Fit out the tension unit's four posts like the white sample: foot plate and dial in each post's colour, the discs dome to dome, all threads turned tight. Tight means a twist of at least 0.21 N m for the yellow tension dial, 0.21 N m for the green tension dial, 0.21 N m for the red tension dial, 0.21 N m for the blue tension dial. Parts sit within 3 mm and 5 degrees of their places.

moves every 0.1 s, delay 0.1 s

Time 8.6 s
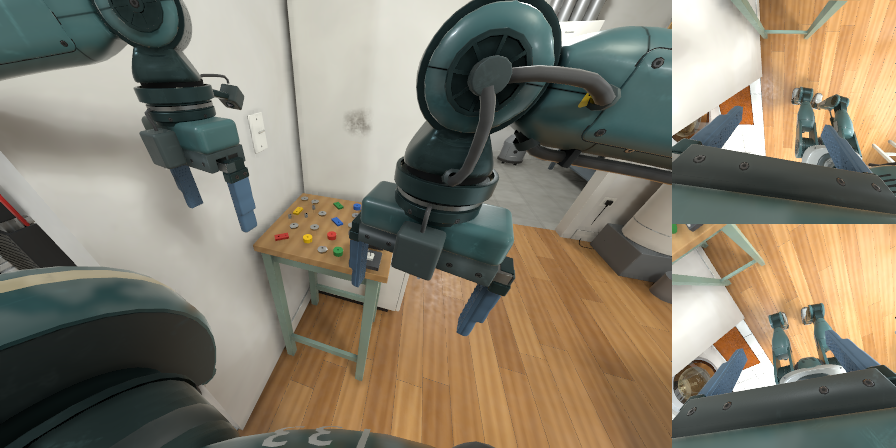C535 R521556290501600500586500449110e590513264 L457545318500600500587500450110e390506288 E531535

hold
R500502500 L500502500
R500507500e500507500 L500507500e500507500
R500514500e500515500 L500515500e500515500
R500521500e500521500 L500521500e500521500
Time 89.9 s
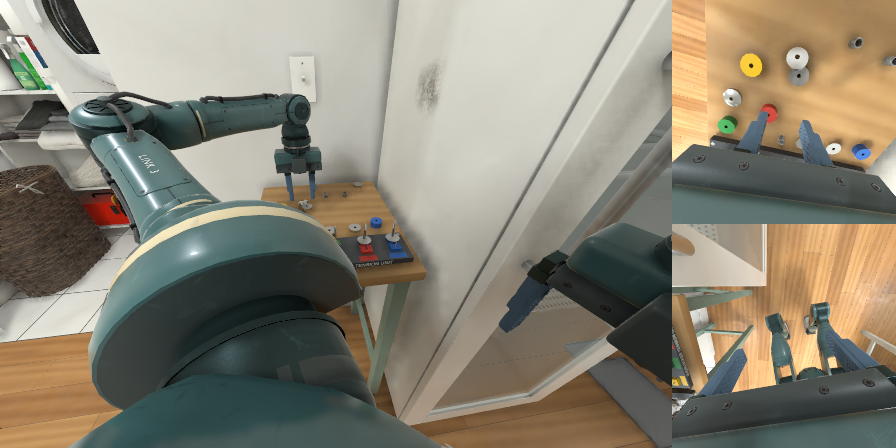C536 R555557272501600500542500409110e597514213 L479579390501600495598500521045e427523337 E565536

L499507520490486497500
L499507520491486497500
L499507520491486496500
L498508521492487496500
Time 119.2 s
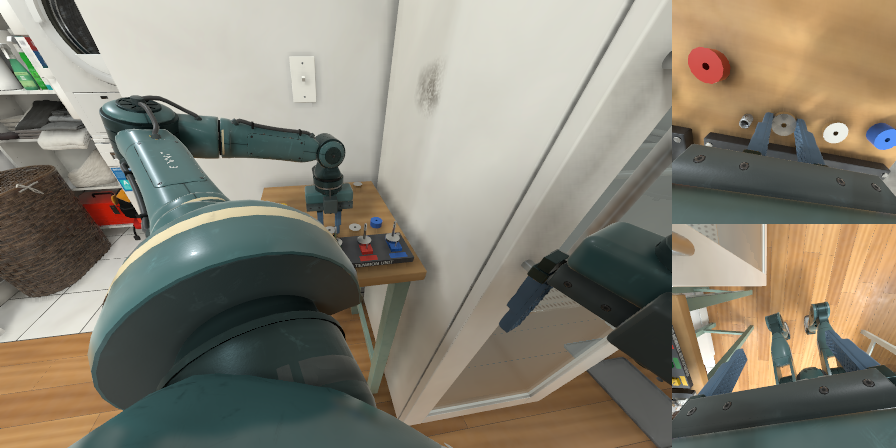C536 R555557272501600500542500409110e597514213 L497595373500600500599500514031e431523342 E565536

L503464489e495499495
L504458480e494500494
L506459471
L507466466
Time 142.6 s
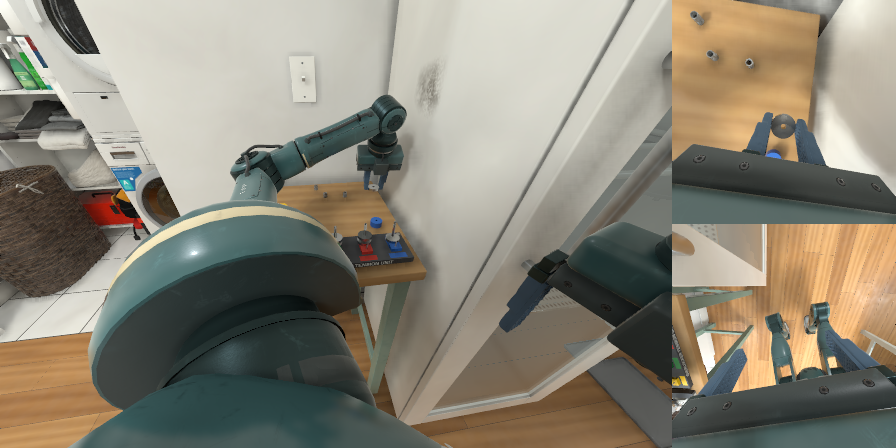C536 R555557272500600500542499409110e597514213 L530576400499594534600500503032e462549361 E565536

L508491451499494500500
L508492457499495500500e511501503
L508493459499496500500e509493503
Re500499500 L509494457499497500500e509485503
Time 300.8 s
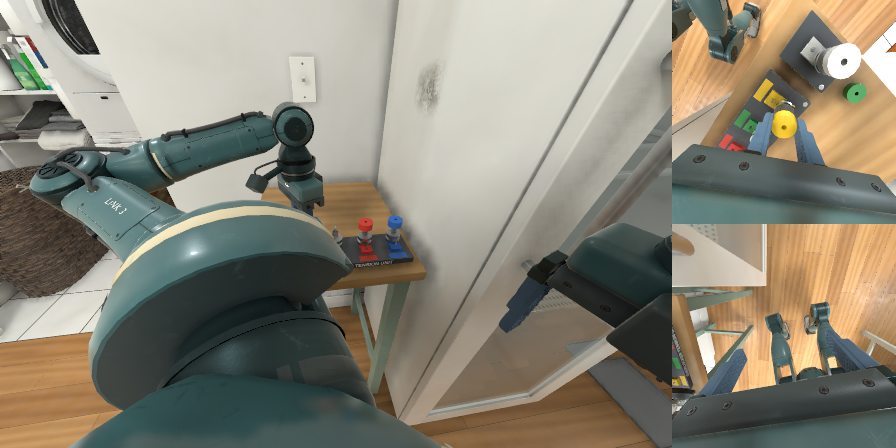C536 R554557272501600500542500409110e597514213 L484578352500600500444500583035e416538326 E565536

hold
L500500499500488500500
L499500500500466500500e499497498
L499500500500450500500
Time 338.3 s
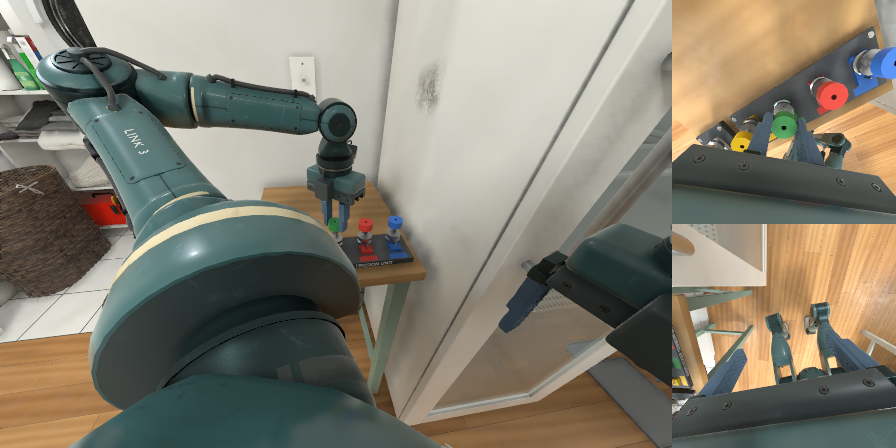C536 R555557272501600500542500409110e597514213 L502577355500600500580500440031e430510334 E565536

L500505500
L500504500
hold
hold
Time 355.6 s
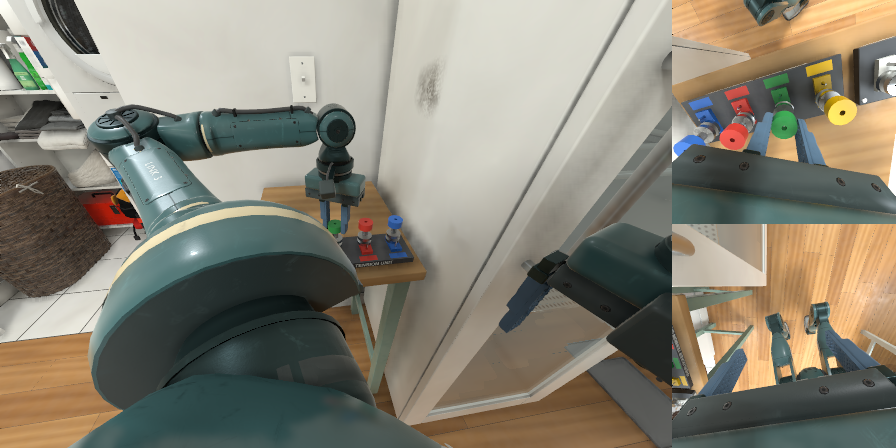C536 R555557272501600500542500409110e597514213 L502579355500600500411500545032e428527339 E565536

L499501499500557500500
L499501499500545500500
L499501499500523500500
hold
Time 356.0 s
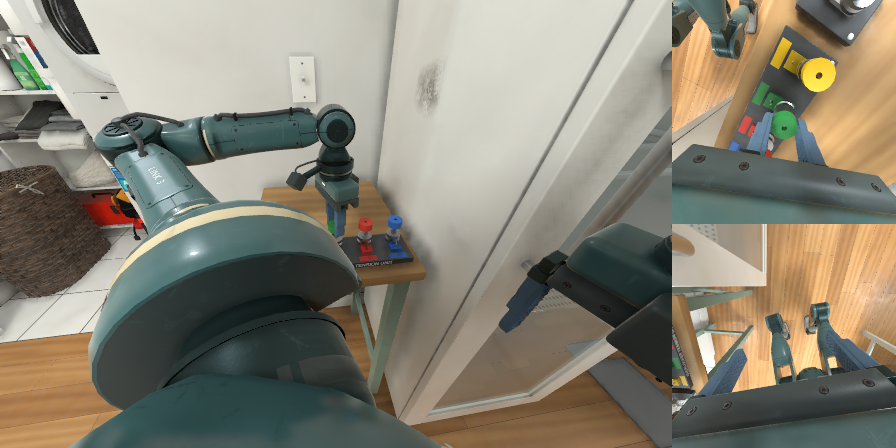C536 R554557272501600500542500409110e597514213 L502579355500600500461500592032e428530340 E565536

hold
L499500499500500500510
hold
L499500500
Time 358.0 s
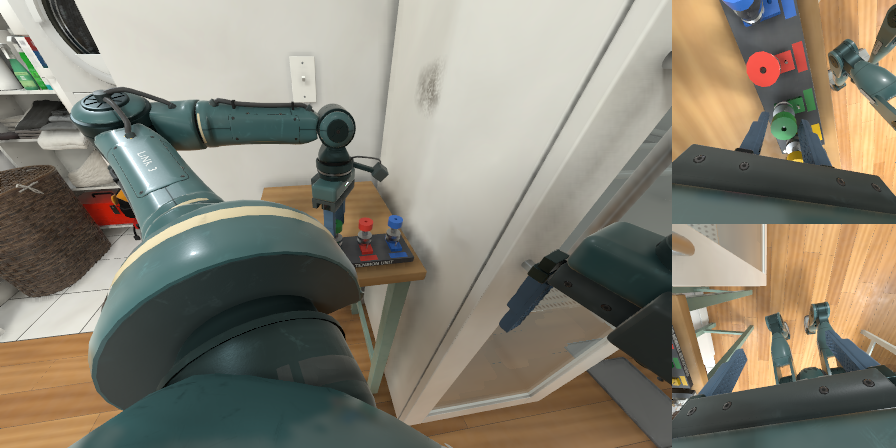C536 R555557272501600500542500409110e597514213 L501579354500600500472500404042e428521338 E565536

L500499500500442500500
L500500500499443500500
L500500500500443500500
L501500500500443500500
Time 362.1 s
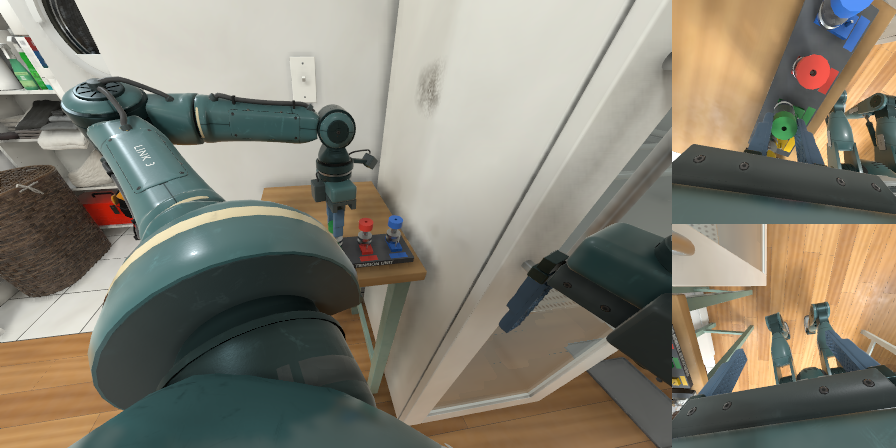C536 R555557272501600500542500409110e597514213 L501579354500600500523500403030e429519337 E565536

L501500500500557500500
L501500500500558500500e499512504
L501500500500558500500
L500500499500558500500
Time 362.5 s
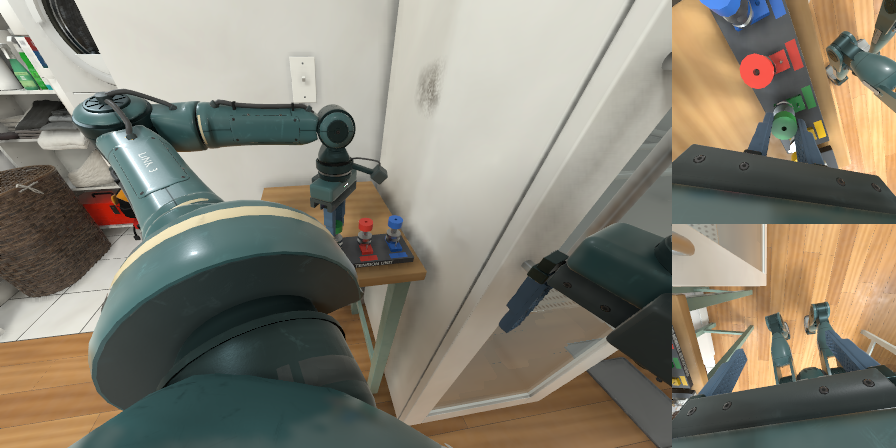C536 R555557272501600500542500409110e597514213 L501579355500600500444500417030e428523338 E565536

L500500499500557500500
L500500499500557500500
L500500499500557500500
L500500499500558500500
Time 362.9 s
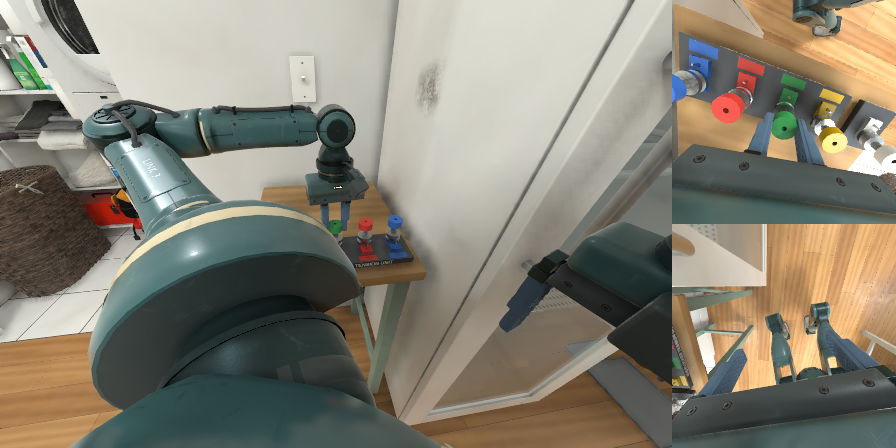C536 R555557272501600500542500409110e597514213 L501579355500600500401500485030e428525339 E565536

L500500499500558500500
L500500499500558500500
L499501499500557500500e498508501
L499501499500553500500
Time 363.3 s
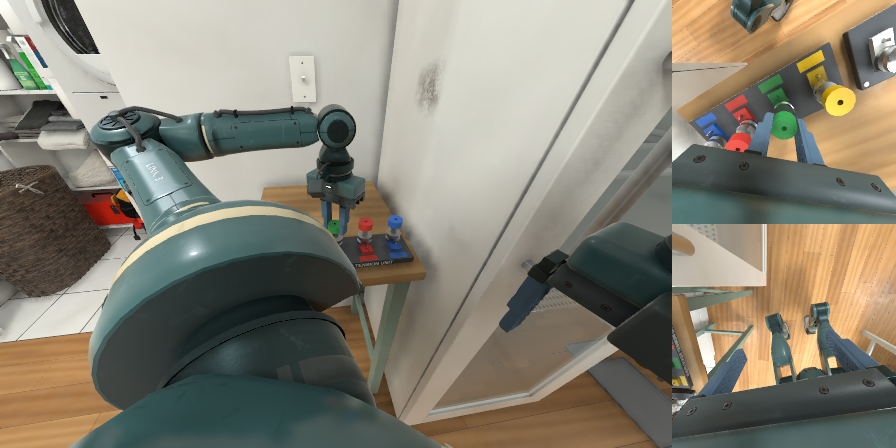C536 R555557272501600500542500409110e597514213 L502579355500600500422500563030e428528340 E565536

L499501499500534500500
L499500499500514500500
hold
hold
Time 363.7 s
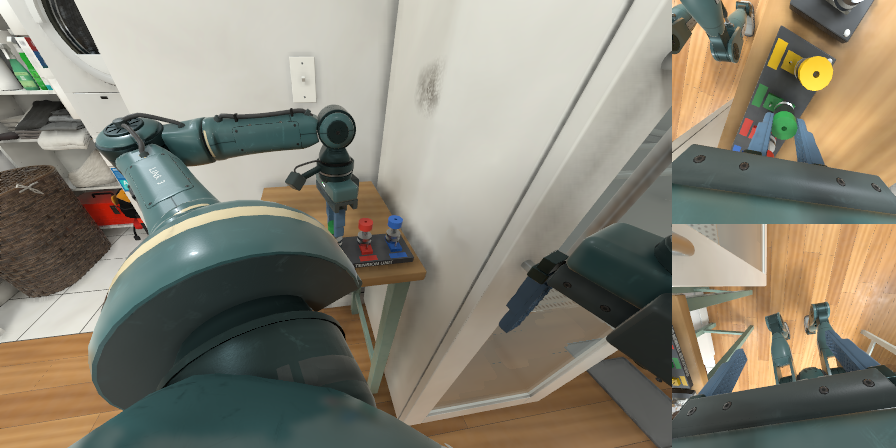C536 R555557272501600500542500409110e597514213 L502579355500600500463500593030e428530340 E565536

L499500500499499500512
hold
hold
hold
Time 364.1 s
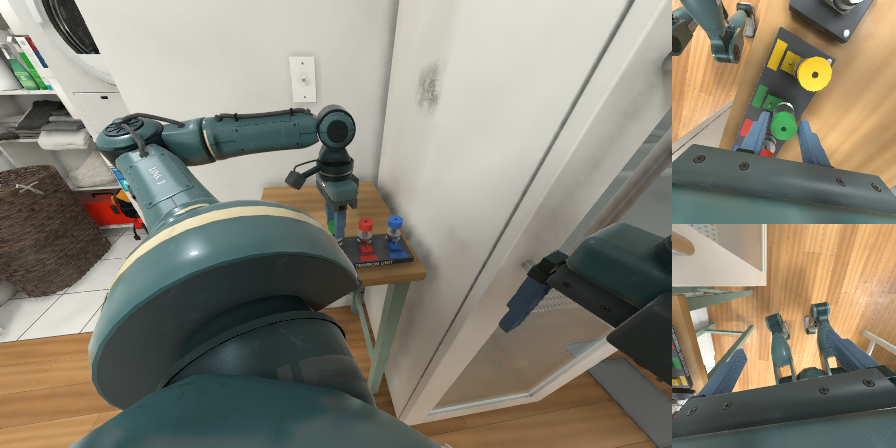C536 R555557272501600500542500409110e597514213 L502579355500600499463501593042e428530340 E565536

L500501500501496500500
L500500500501478500500
L500500500500459500500
L500500500500449500500
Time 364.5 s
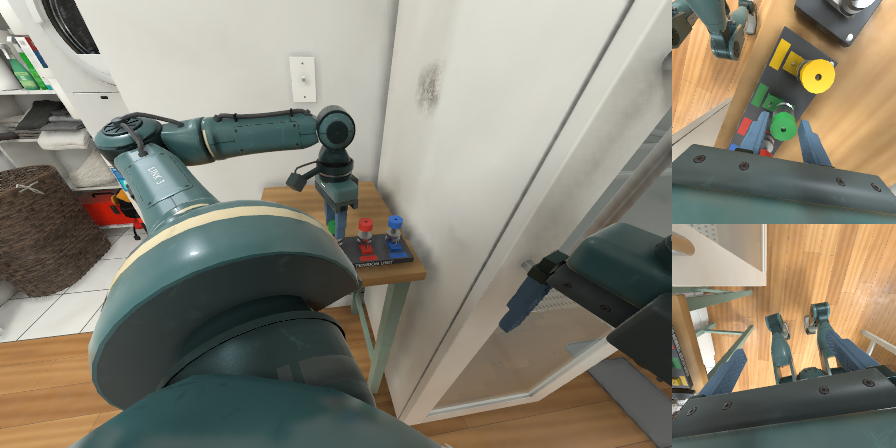C536 R555557272501600500542500409110e597514213 L502579355500600500452500588042e428529340 E565536

L500500500500446500500e500497499
L500500499500445500500
L500500500500446500500
L500500500500446500500
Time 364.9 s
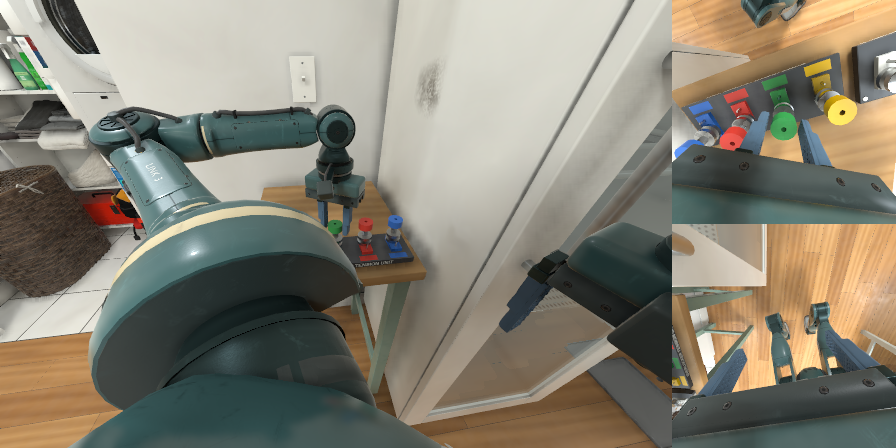C536 R555557272501600500542500409110e597514213 L502579354500600500405500530042e428527339 E565536

L500500500500445500500
L500500500500446500500e500496499
L501500500500446500500
L500500500500446500500
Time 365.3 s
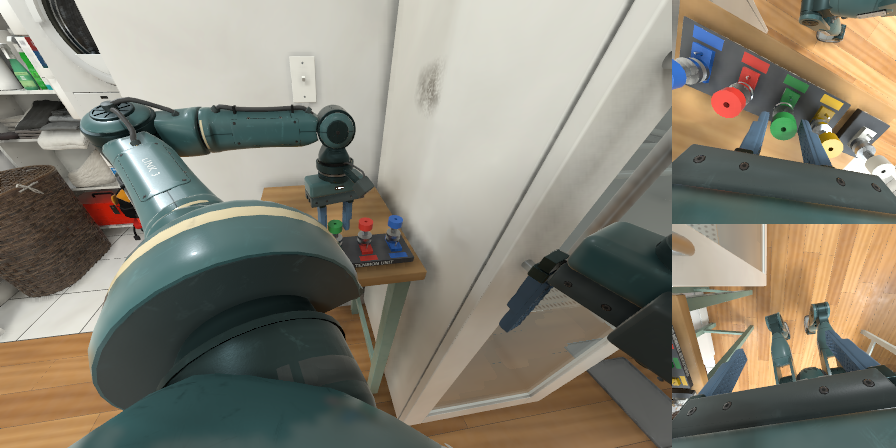C536 R555557272501600500542500409110e597514213 L501579354500600500411500455042e428524339 E565536

L500500500500446500500
L500500500500446500500
L500500500500445500500
L500500500500446500500e501494498
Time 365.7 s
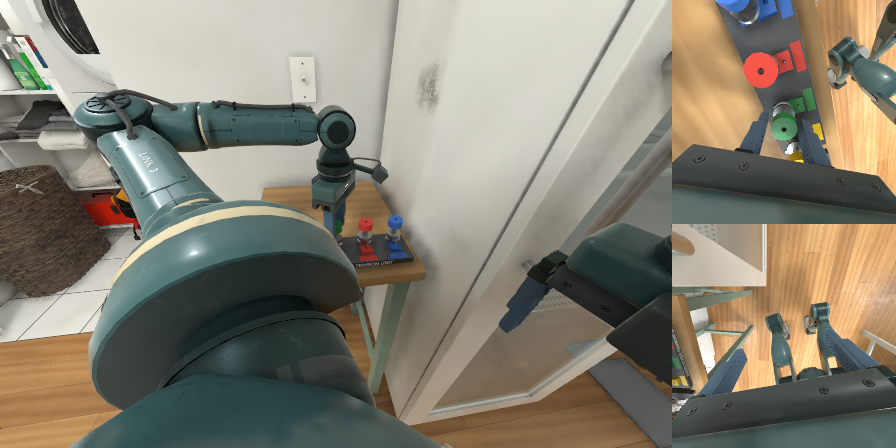C536 R555557272501600500542499409110e597514213 L502579355500600500469500405042e428521338 E565536

L500499500500446500500
L500500500500446500500
L500500500500446500500
L501500500500446500500
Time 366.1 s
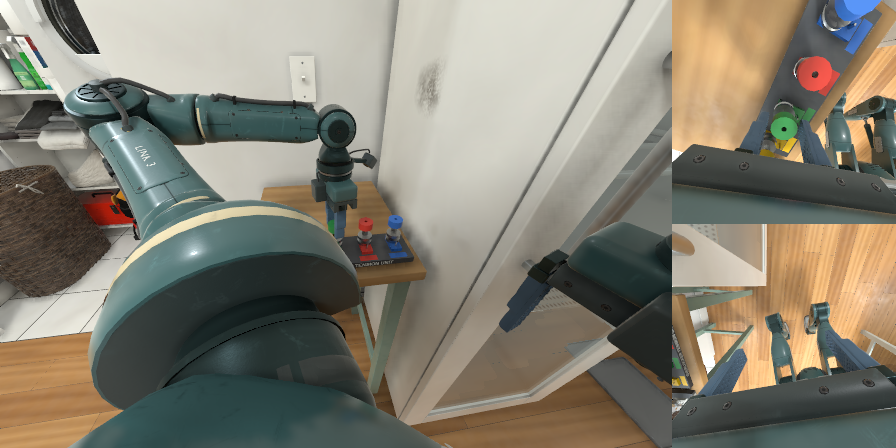C536 R555557272501600500542499409110e597514213 L501579355499600500545500411042e429518337 E565536

L500500500500445500500
L500500500500445499500e501491496
L500500500500446499500
L500500500500446500500
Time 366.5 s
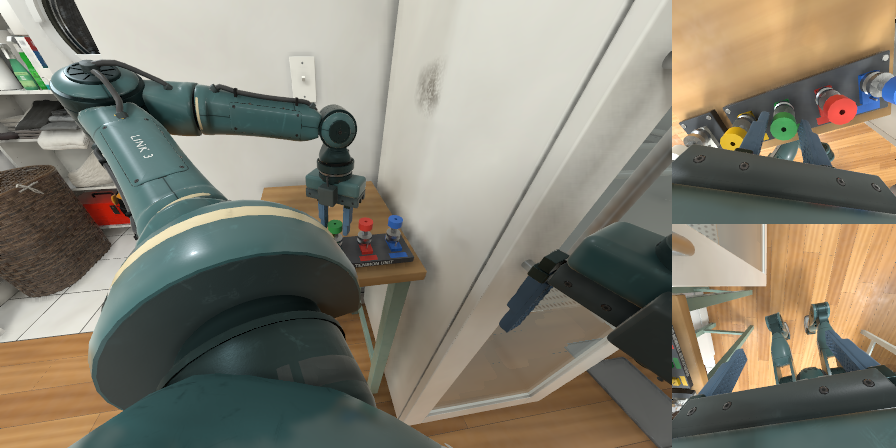C536 R555557272501600500542500409110e597514213 L502579354500600500595500469042e430513335 E565536

L500500500500446500500
L501500500500446500500
L500500500500446500500
L500500500500446500500
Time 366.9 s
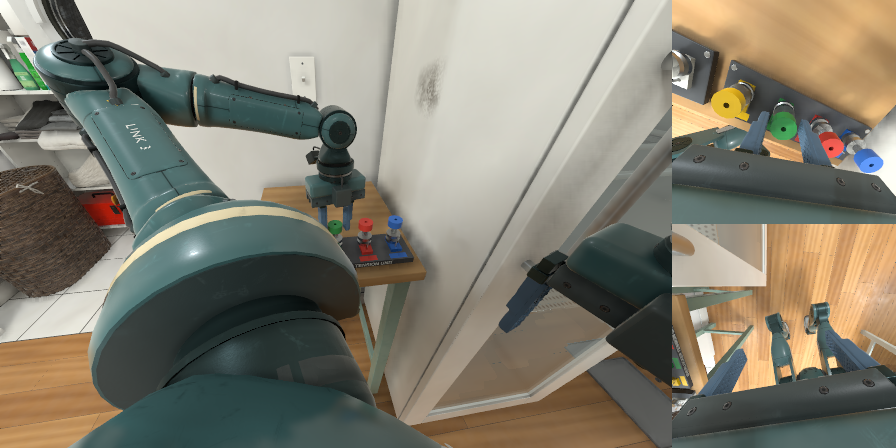C536 R554557272501600500542499409110e597514213 L502579355500600500590500545042e431508333 E565536

L500499500500449500500
L500500500500467500500
L500500500
L500500500500498499500
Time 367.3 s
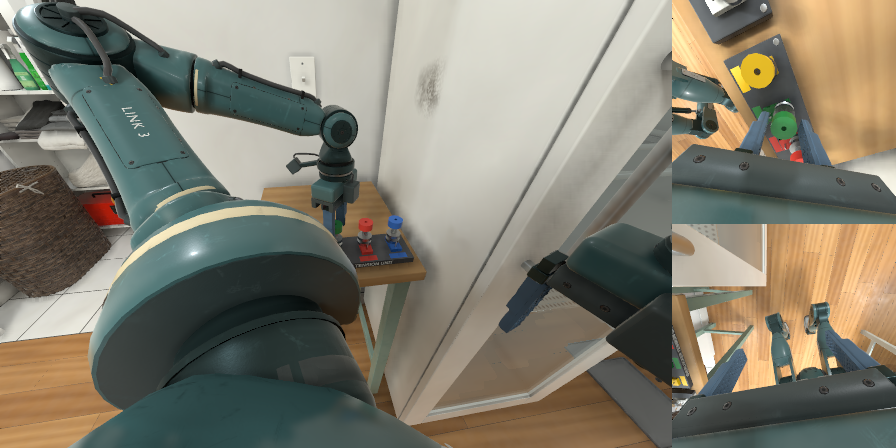C536 R555557272501600500542500409110e597514213 L502579355499600500543501590042e434502331 E565536

hold
hold
L500500500500501500492
hold
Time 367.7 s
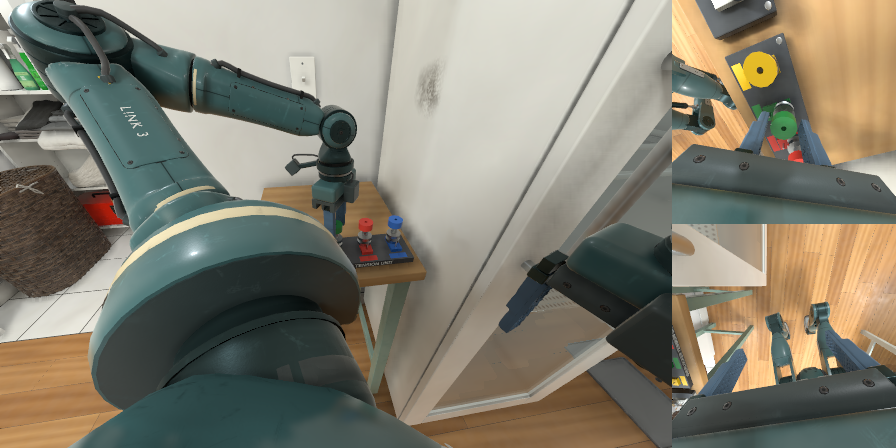C536 R555557272501600500542500409110e597514213 L502579355500600500541500591042e434502331 E565536

L500500500500500500492
L500500500500500500492
L500500500500500500492
hold
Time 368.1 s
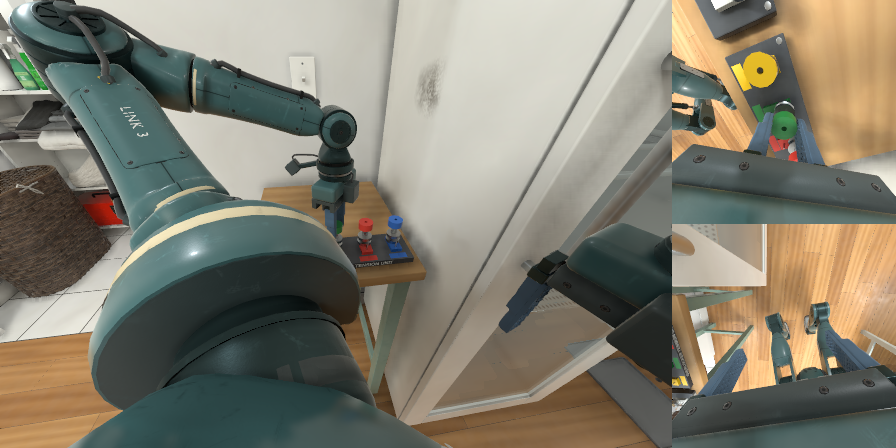C536 R555557272501600500542500409110e597514213 L502579354500600500541500591031e434502331 E565536

L500500500500503500500
L500500500500521500500
L500500500500541500500
L500500500500552500500
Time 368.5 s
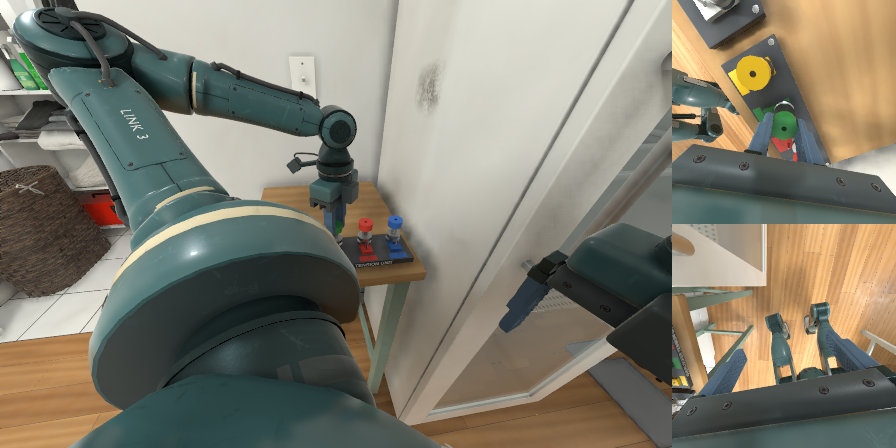C536 R555557272501600500542500409110e597514213 L501579354500600499559500581030e433503331 E565536

L500500500500553500500
L500500500500554500500
L500500501500554500500
L500500501500554500500
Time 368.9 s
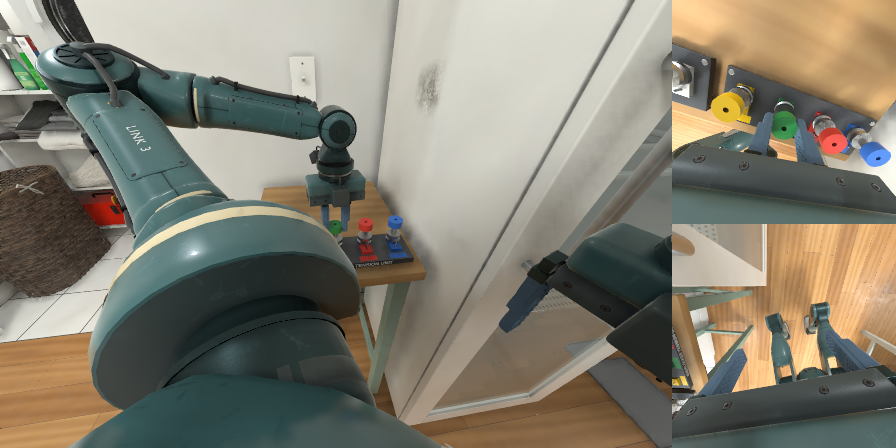C536 R555557272501600500542500409110e597514213 L501579354500600499599500517030e431509334 E565536

L500500501500554500500
L500500501500553500500
L500500501500553500500
L501501500500554499500
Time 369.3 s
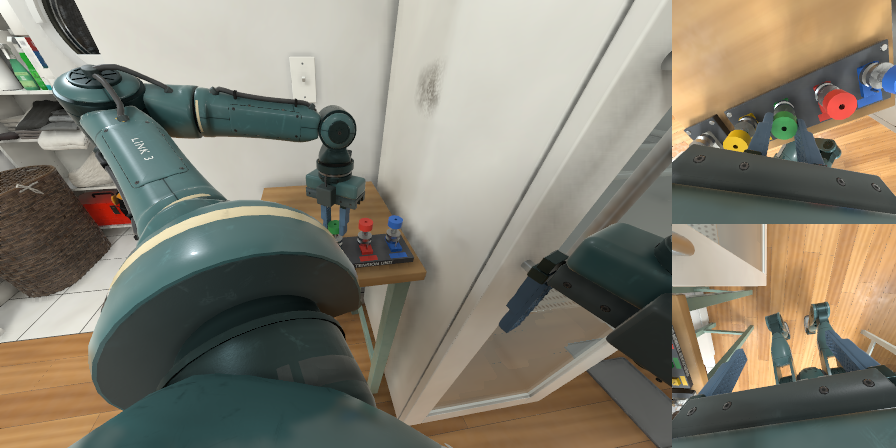C536 R555557272501600500542500409110e597514213 L501579354499600500583500444030e430515336 E565536

L501501500500554499500
L501501500500554499500
L501501500500554499500
L501501500500554500500
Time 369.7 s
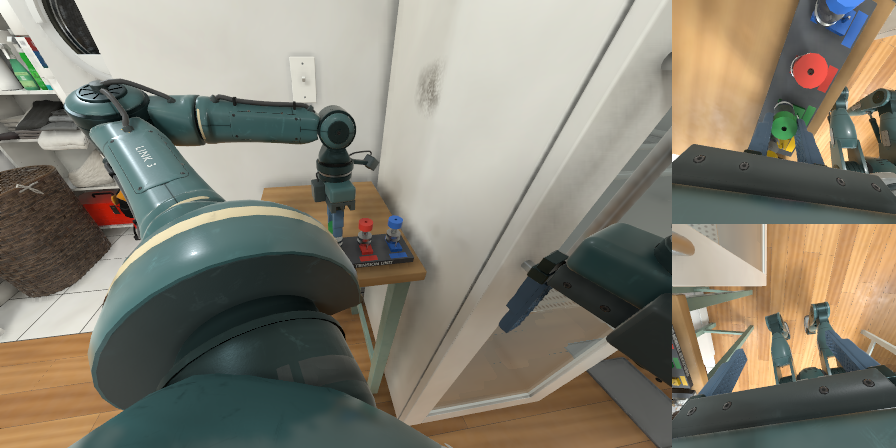C536 R555557272501600500542500409110e597514213 L501579354499600500520500402030e429519337 E565536

L501501500500554500500e498510503
L501501500500554500500
L501501500500554500500
L501501499500554500500
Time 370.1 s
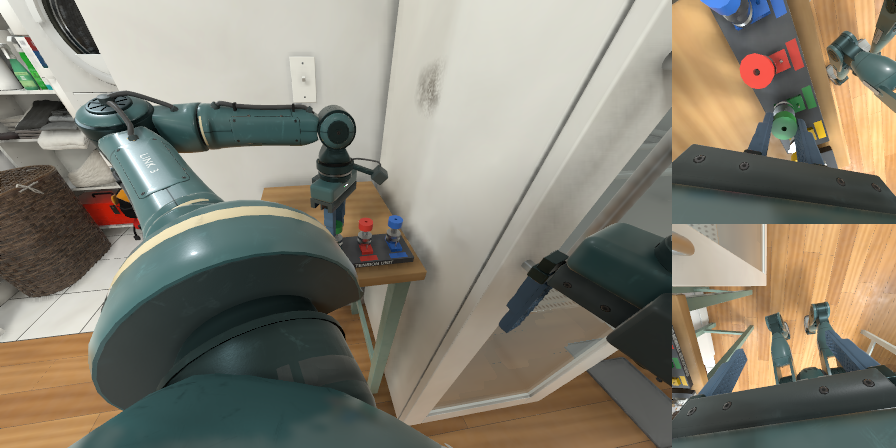C536 R555557272501600500542500409110e597514213 L501579355500600500445500416030e428522338 E565536

L500501499499553500500
L500501499499554500500
L500501499499554500500e498509502
L500501499499554500500
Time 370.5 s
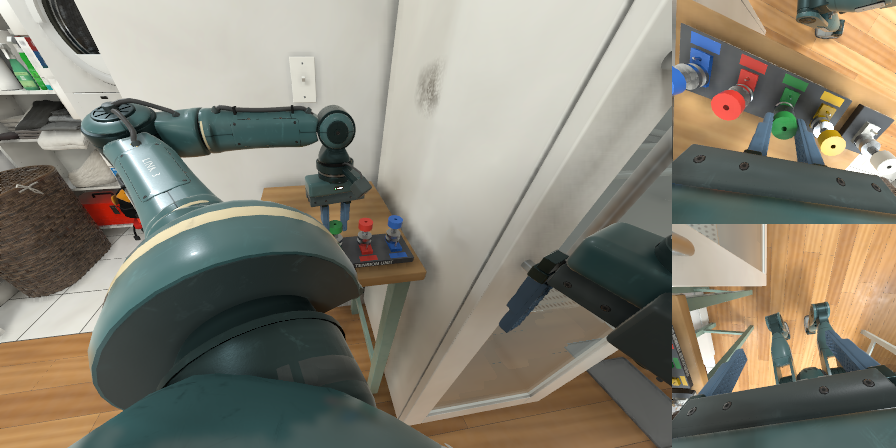C536 R555557272501600500542500409110e597514213 L501579355500600500402500478030e428525339 E565536

L500501499499554500500
L500501499500554500500
L500501499500551500500
L500501499500534500500
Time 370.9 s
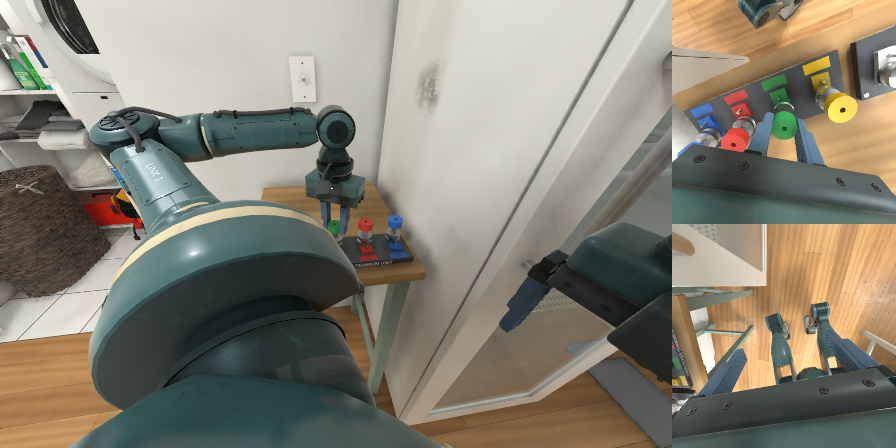C536 R555557272501600500542500409110e597514213 L502579355500600500414500551030e428528340 E565536

hold
L500501500
hold
L500501500500502500512
hold
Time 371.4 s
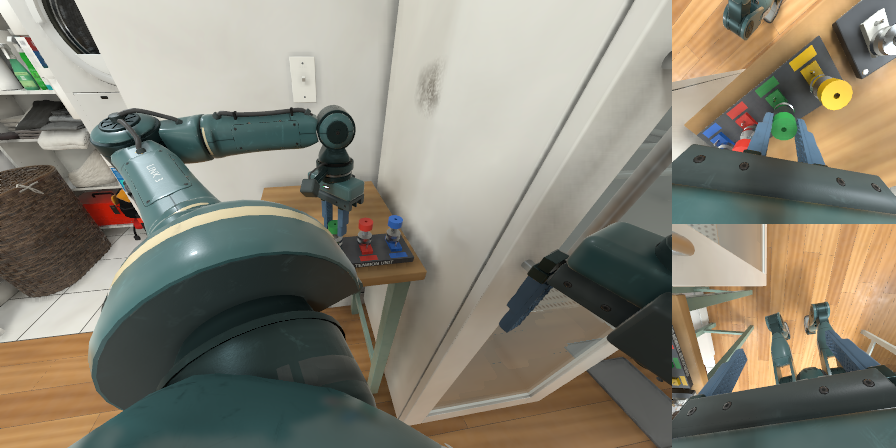C536 R555557272501600500542500409110e597514213 L502579354500600500426500567031e428528340 E565536

hold
hold
hold
hold
L500492500
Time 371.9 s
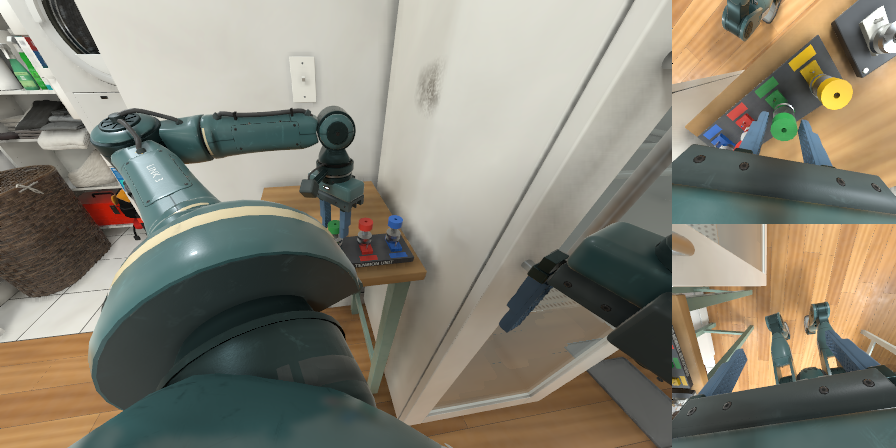C536 R555557272501600500542500409110e597514213 L502580354500600500427500568043e428528340 E565536

L500482500
L500471502
L500464505499500500538
L500465515e510499509
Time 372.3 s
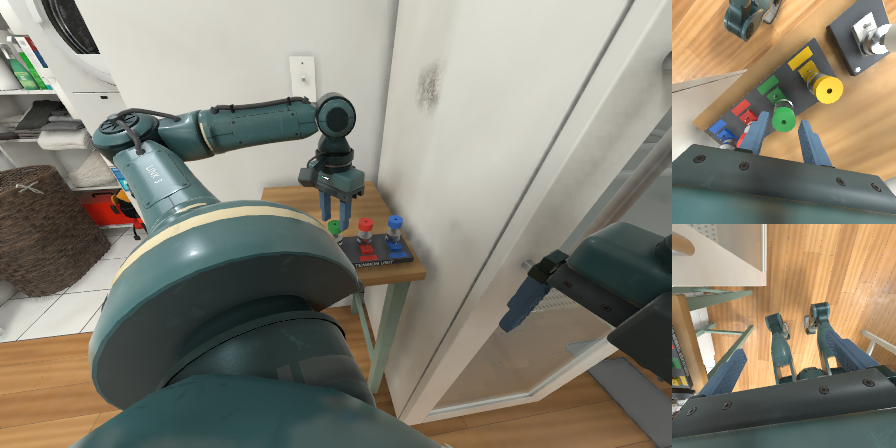C536 R555557272501600500542500409110e597514213 L502573355500600500427500568043e428528340 E565536

L501471526e511492508
L502478535e512487507
L502483538e513486507
L502488532e511487505
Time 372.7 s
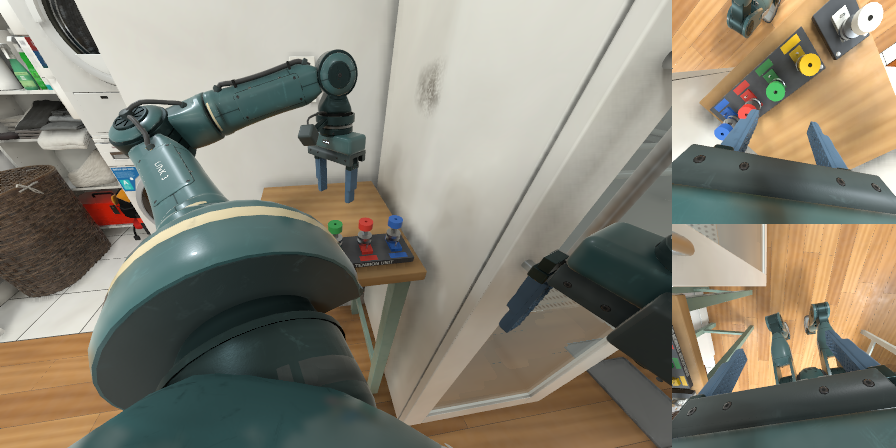C536 R555557272501600500542499409110e597514213 L502560365500600499427500568073e433526344 E565536

L502492523e508489503
L501496512e504493501
hold
hold
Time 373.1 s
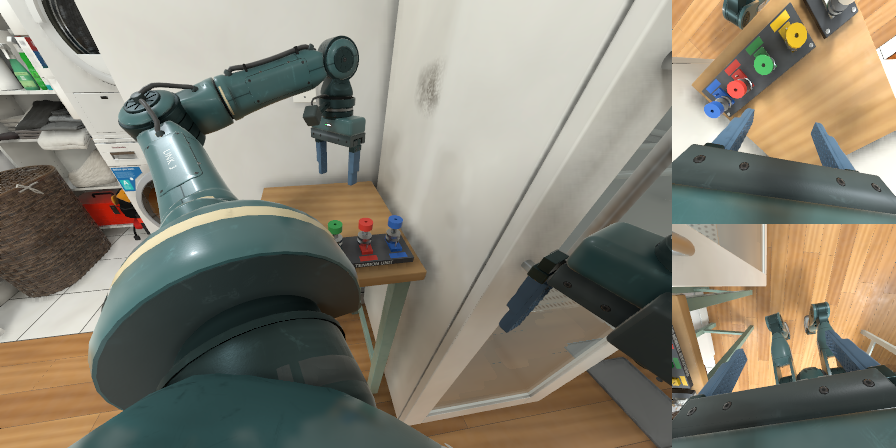C536 R555557272501600500542500409110e597514213 L503556375500600499427500568081e437522345 E565536

hold
hold
hold
hold
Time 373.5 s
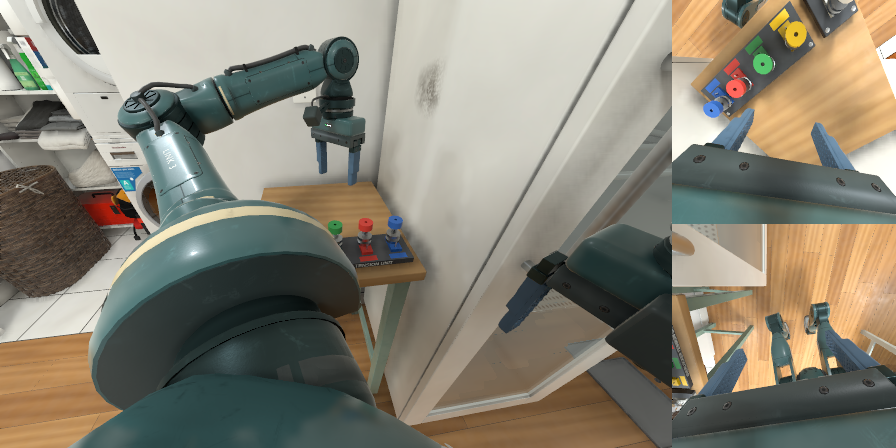C536 R555557272501600500542500409110e597514213 L503557375500600500427500568081e437522345 E565536

hold
hold
hold
hold
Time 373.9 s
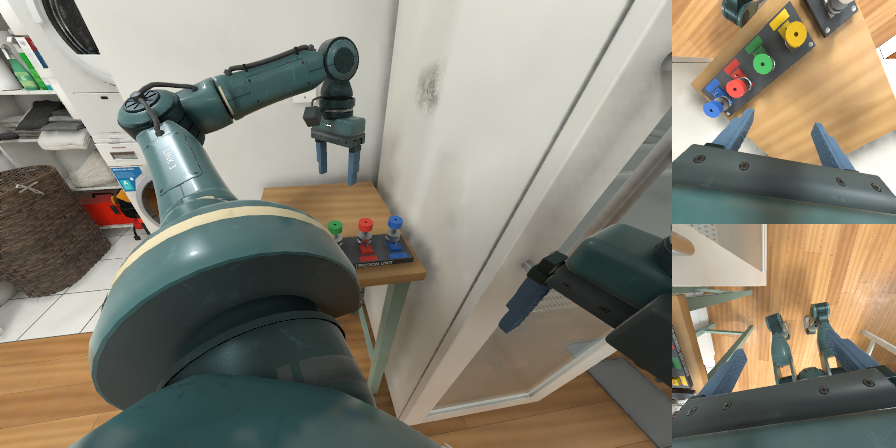C536 R555557272501600500542500409110e597514213 L503557375500600500427500568081e437522345 E565536

done
